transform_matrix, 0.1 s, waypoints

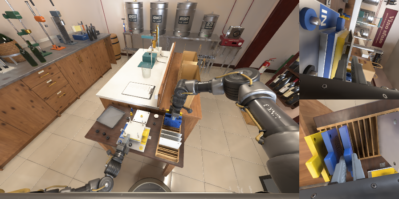R 558 -181 981, 0 0 -100, -97 26 0, 13. L 445 155 904, 96 -28 -9, 8 -2 100, 11. Base. Head 0 46. Camera 131 0 1616, 70 0 -72, 0 -100 0
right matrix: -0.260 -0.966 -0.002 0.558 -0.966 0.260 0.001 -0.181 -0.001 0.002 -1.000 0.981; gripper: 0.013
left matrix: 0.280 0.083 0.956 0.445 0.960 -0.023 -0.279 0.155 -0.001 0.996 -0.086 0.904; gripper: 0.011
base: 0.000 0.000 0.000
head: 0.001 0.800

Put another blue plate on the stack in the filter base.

right matrix: -0.261 -0.965 0.000 0.558 -0.965 0.261 0.002 -0.171 -0.002 0.000 -1.000 1.021; gripper: 0.000
left matrix: 0.279 0.083 0.957 0.425 0.960 -0.023 -0.279 0.160 -0.001 0.996 -0.086 0.909
base: 0.001 0.000 0.000
head: -0.014 0.800
